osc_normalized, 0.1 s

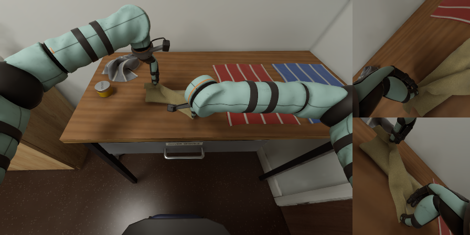R 526 -65 131, 1 0 -100, 99 -14 1, 26, tips 13 21 104, 18 59 105, 3 60 104. L 624 79 182, -40 -6 -91, -91 3 40, 0, tips 14 -38 103, 19 -47 105, 3 -46 104. Base. Head 0 39. Camera 211 0 524, 59 0 -81, 0 -100 0

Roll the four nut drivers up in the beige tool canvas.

[0.000, 0.000, 0.000, 0.000, 0.000, 0.000, 0.85, 0.000, 0.010, -0.002, 0.000, -0.007, -0.003, 0.000, -0.009, -0.002, 0.000, 0.000, 0.000, 0.000, 0.000, 0.000, 1.00, 0.000, 0.000, 0.000, 0.000, 0.000, 0.000, 0.000, 0.000, 0.000, 0.000, 0.000, 0.000, 0.000, 0.000]
